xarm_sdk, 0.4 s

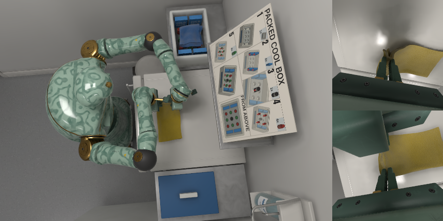R 451 -19 79, 35 2 -94, 4 -100 0, 4. L 518 -16 77, -17 0 -99, 3 -100 -1, 8. Base. Camera 470 -306 1277, 1 21 -98, 100 -5 0
right.set_servo_cartesian([450.9, -18.7, 79.0, -179.9, -20.5, 2.3])
right.set_gripper_position(33)
left.set_servo_cartesian([517.7, -16.4, 76.7, -179.6, 9.9, 2.0])
left.set_gripper_position(65)
base.move(0.0, 0.0, 0.0)

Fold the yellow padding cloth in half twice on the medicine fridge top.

right.set_servo_cartesian([447.6, -18.7, 130.0, -180.0, -20.5, 2.3])
right.set_gripper_position(14)
left.set_servo_cartesian([513.5, -16.1, 128.4, -179.6, 10.0, 2.0])
left.set_gripper_position(34)
